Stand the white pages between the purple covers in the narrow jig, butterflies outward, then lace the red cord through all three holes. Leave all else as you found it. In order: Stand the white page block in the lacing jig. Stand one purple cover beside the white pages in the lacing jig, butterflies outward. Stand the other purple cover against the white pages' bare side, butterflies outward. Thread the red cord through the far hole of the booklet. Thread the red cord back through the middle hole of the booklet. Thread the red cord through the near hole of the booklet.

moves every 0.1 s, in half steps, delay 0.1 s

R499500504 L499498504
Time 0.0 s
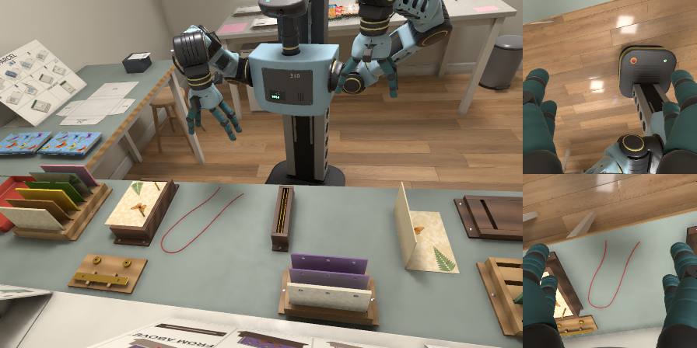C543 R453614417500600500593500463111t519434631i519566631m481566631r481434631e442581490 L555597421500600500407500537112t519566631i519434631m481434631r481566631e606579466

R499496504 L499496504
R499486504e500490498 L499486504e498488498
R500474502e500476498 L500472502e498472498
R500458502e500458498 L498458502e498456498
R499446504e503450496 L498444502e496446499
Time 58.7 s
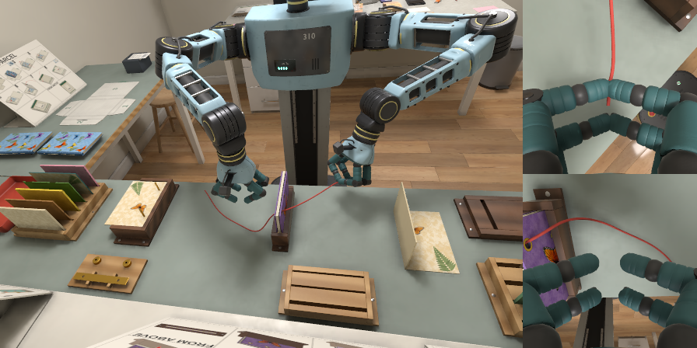C543 R473634369500600500401500511016t519484609i519516609m481516609r481484609e435570435 L538648386464591478447500585000t519504609i519494610m481495609r481504610e624577429

R494496511492458498500 L543576538
R497498505496480499500 L533562527
L519538516
L511518508500500498500
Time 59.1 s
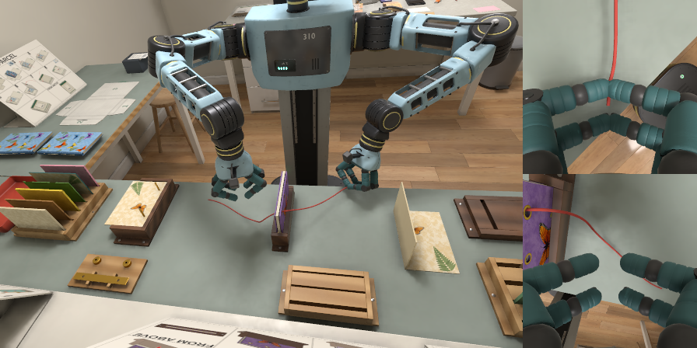C543 R472634370500600495401500486016t519484609i519516609m481516609r481484609e430569437 L545660392467592478444500583000t519504609i519494610m481495609r481504610e628582433

hold
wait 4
R497498504 L498498502
hold
hold
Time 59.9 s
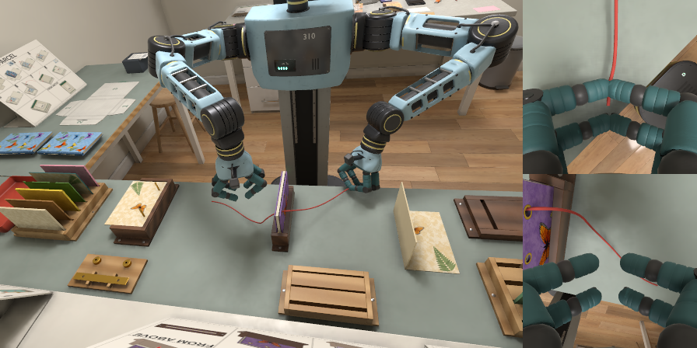C543 R472634371500600495401500486016t519484609i519516609m481516609r481484609e430569437 L546661393468592478444500583000t519504609i519494610m481495609r481504610e629583434

L498498502
hold
hold
R503502505494486499500 Lt500488487i500519479m500518480r500482480
R507506508488468498500 L500496502t500499494i500507490m500506491r500494491
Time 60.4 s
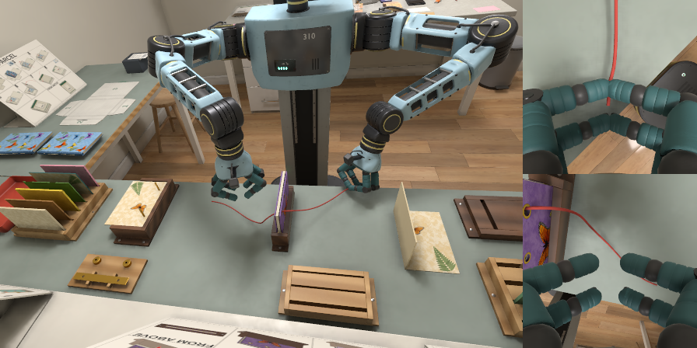C543 R472634371500600495401500486016t519484609i519516609m481516609r481484609e430569438 L546661393468592478444500583000t519504609i519494610m481495609r481504610e629583433

R510510512479446493500 Lt500512499i500491497m500490498r500510498
R513512515474428488500e451506527 L498492502500500498500t500516501i500485500m500484500r500516500
R517514516471416484500 L487486493503500495500t500516502i500483502
R519514516470410479500 L475478482509498488500t500508501i500489502
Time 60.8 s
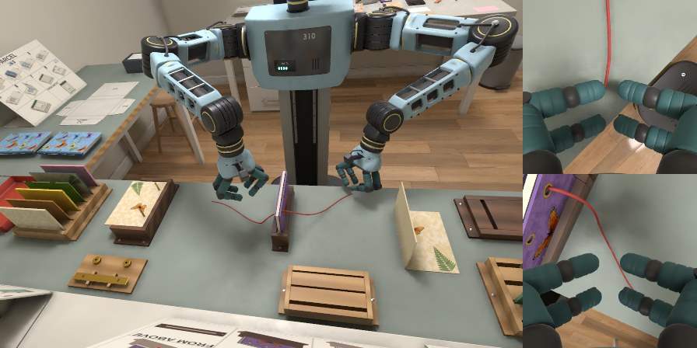C543 R474636372507599485410500457016t519484609i519516609m481516609r481484609e425569440 L545661393468592479444500583015t519516609i519486608m481486608r481514608e629583433

R519516516472406476500 L454478466515496479500i500496500
R518516514475406472500 L437480452521494470500
R520520510480408469500 L422484443526492465500
R523522509482414468500 L418484442526492463500
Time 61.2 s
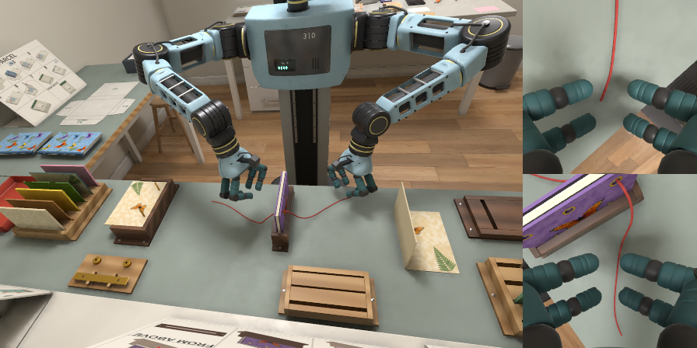C543 R478638374530593480444500417016t519484609i519516609m481516609r481484609e416575445 L539658387480597486442500582027t519522609i519479609m481479609r481521609e619580424

R525524505487430473500 L428486452523494468500e358488437
R524522501492446478500 L444488466518494475500
R518514500495468487500 L465492480510496484500
R512506501 L484494490
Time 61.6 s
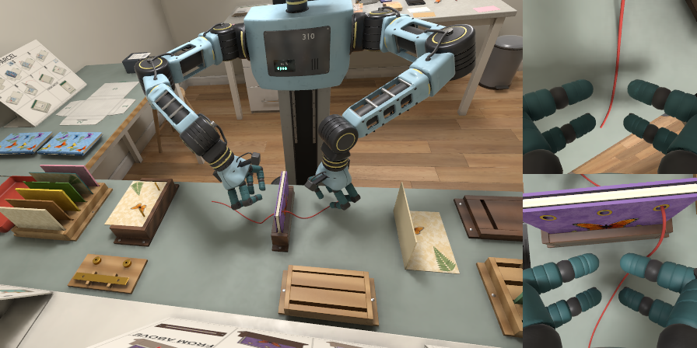C543 R482642374549586490479500402016t519484609i519516609m481516609r481484609e415584446 L528656379498600499439499579026t519522609i519479609m481479609r481521609e596577413

R505502503498494498500 L494498499500500498500
L500498500
hold
hold
L504514509500508500500t500495500i500505500m500505500r500495500
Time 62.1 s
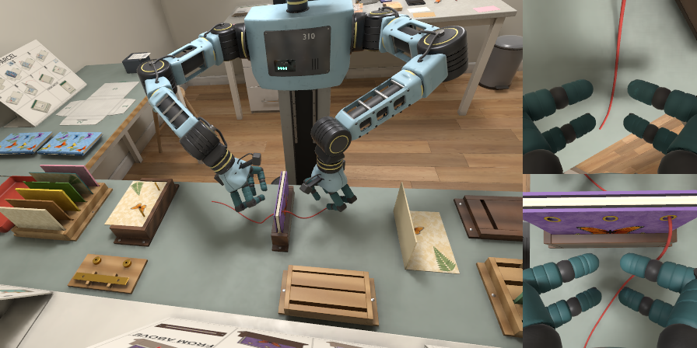C543 R483643375552585491484500401016t519484609i519516609m481516609r481484609e416586445 L526656378500600500439500579026t519522609i519479609m481479609r481521609e591577412

L509530516500518500500
R502498502 L510542521500522500500t500495500
L510546519500520502500t500498499i500503499m500503499r500497499
L507544514500514500500t500495497i500508496m500508495r500492495
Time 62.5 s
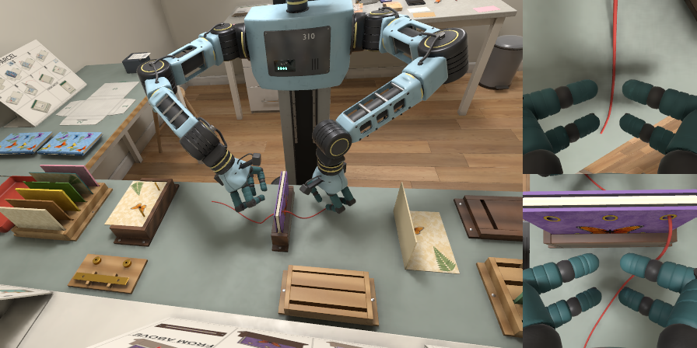C543 R483643374551585491484500401016t519484609i519516609m481516609r481484609e416586445 L527659380500600500445500583018t519517609i519483609m481483609r481517609e592579412

L505536507t500499500i500501500m500501500r500499500
L501524504r500501501
hold
Li500498502
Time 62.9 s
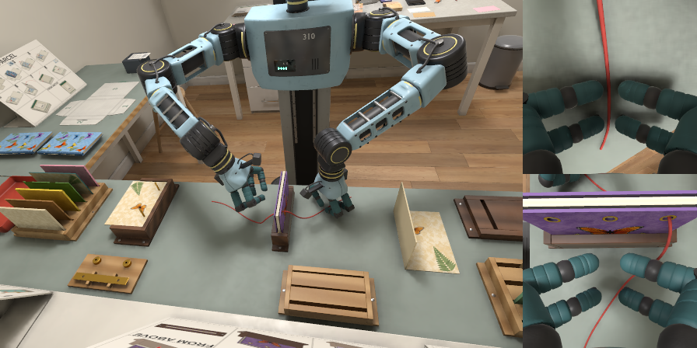C543 R483643374551585491484500401016t519484609i519516609m481516609r481484609e416586445 L528666381500600500450500587012t519514608i519486607m481487608r481513608e592582412

Lt500502502m500498502r500503502
Li500498502m500497502
Lt500503502
Lt500497502i500503502m500503502r500497502
Lt500496501i500504501m500504501r500496501
hold
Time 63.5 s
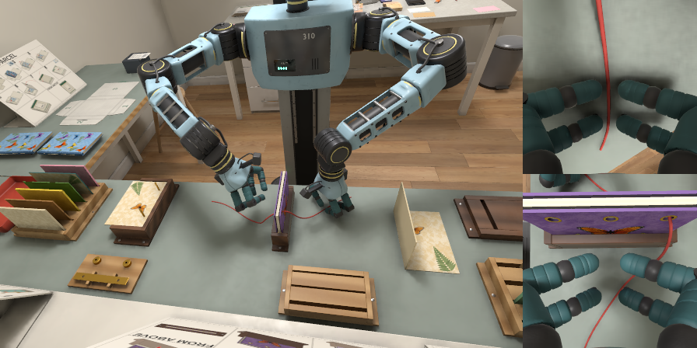C543 R483643375551585491484499401016t519484609i519516609m481516609r481484609e416586445 L528665381500600500450500587010t519513609i519487608m481487609r481513609e592582412

L502506500t500495500i500504500m500505500r500495500
Lt500496501i500504501m500504501r500496501
Lt500496501i500504501m500504501r500496501
Lt500496501i500504501m500504501r500496501
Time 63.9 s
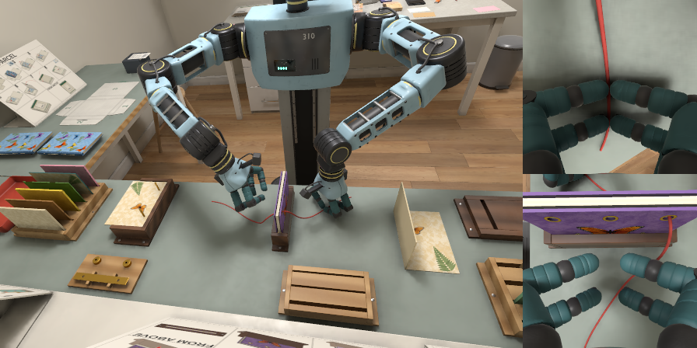C543 R483643375551585491484500401016t519484609i519516609m481516609r481484609e416586445 L528666381500600500450500587000t519508608i519491608m481492608r481508608e592582411

Lt500498499i500503498m500503498r500497498
Lt500493494i500512491m500512491r500488491
Lt500488489i500518483m500518483r500482483
L502492502500496500500t500487488i500519481m500519481r500481481
L500470500500488500500
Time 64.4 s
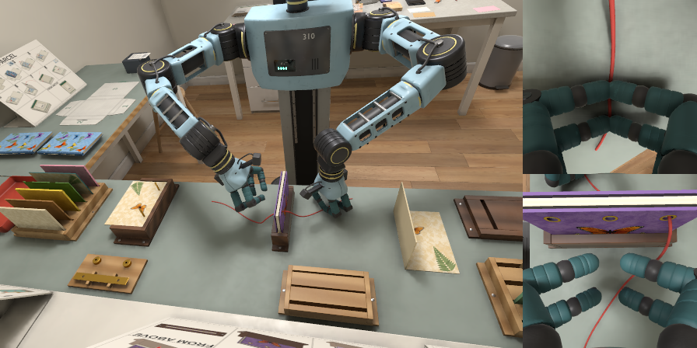C543 R483643374551585491484500401016t519484609i519516609m481516609r481484609e416586445 L528666381500600500450500587000t519505607i519494607m481495607r481505607e592582411

L497448493500462500500
L495436485502424498500t500488489
L494434478505392497500
L493436474505372497500e478470497
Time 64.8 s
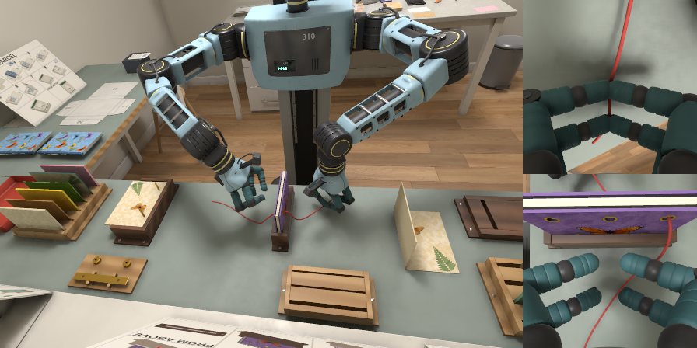C543 R483643374551585491484500401016t519484609i519516609m481516609r481484609e416586445 L528660380500600500435500576000t519505607i519495607m481495607r481505607e593579412

R504500501 L492440472507366497500
R515500499 L492446472509364498500
R521502498 L494456472513366499500
R527502498 L494466472516366501500
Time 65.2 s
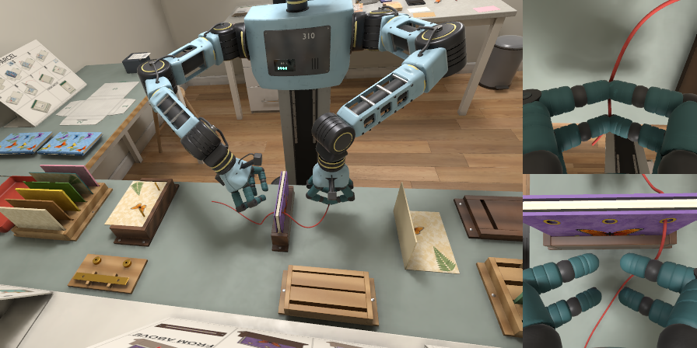C543 R484643374551585491484500401016t519484609i519516609m481516609r481484609e416586445 L526649375500600505400499504000t519505607i519495607m481495607r481505607e590575412

R529504498 L494476472517368506500
R529502498502500500500 L493482474516370510500
R523502499 L488486477514374511500e507494504
L481488482510378512500
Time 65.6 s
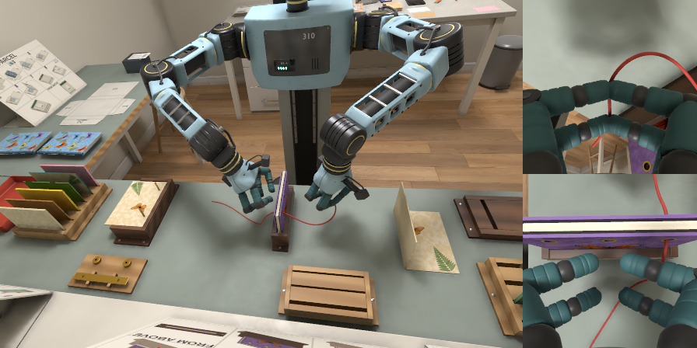C543 R488643373551585492484500401016t519484609i519516609m481516609r481484609e419586443 L525645370490599511424500435000t519505607i519495607m481495607r481505607e588575411

L470490489506392509500
L459494500503410507500
L460496504501436504500
L474498505
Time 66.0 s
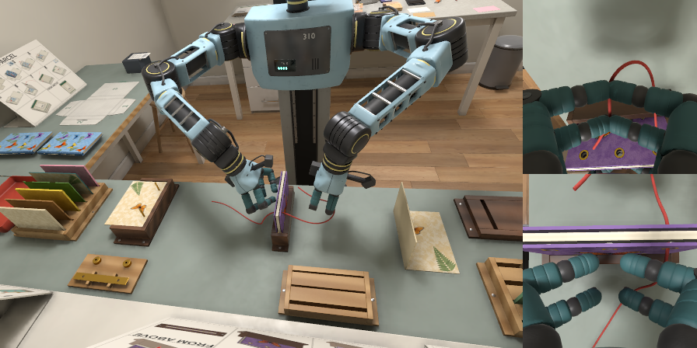C543 R489644373551586492484501401016t519484609i519516609m481516609r481484609e420586442 L520644368480598507468500405000t519505607i519495607m481495607r481505607e589572412

hold
hold
L502498502500498500500
hold
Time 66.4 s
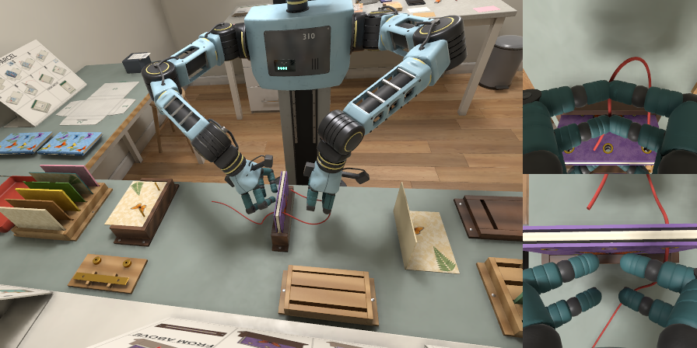C543 R489644373551585492484501401016t519484609i519516609m481516609r481484609e420586442 L517644368478598503484500401000t519505607i519495607m481495607r481505607e588572412

hold
hold
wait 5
R503498507 L496502511500472498500
R502498509 L490506518501444494500
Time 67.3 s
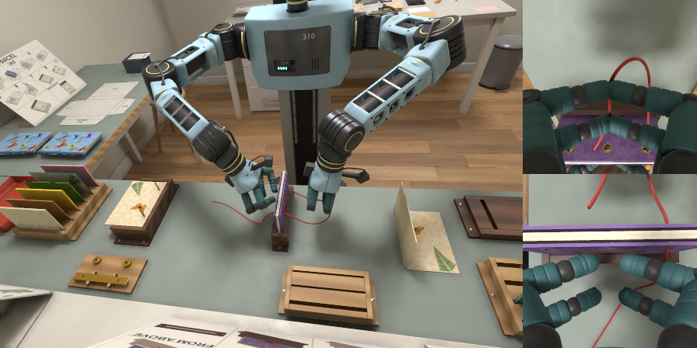C543 R489644373551585492484501401016t519484609i519516609m481516609r481484609e420586442 L517644368479598503485500401000t519505607i519495607m481495607r481505607e588572412

L485506523499432494500
L481504523499438494500
L476502517501460496500
L475500511
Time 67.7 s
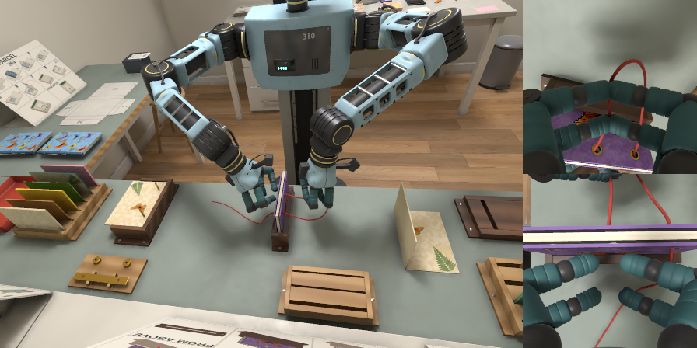C543 R490643374551585492484500401016t519484609i519516609m481516609r481484609e419586442 L515645371482598496519500402000t519505607i519495607m481495607r481505607e587568412

L472498506500496502500
R502500502 L471498504499508504500
L469498502498520510500
L470498498497532514500
